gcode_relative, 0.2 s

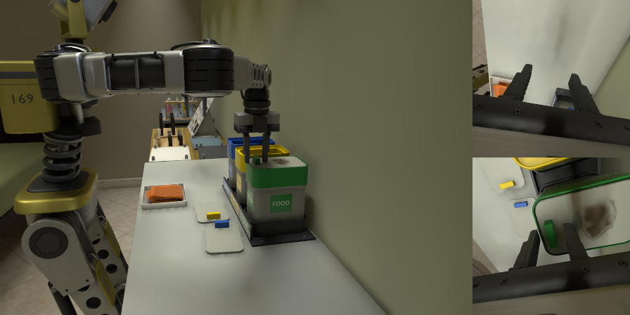R 473 -141 211, 0 0 -100, 100 -7 0, 38. L 399 413 252, 0 0 -100, 100 -5 0, 58. Base. Camera 194 -959 457, 25 93 -27, 96 -26 0

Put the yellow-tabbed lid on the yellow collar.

T1 G91 G1 X-0.8 Y-1.0 Z9.1
T2 G91 G1 X0.0 Y-10.0 Z-2.7 A0.0 B0.0 C2.2 S57.9
